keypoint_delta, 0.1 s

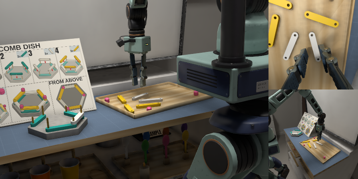R 5 334 1392, 0 100 0, -76 0 65, 30. Base. Camera 416, -1 26 97, 100 4 0

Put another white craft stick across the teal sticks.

R505510506498500502499499502
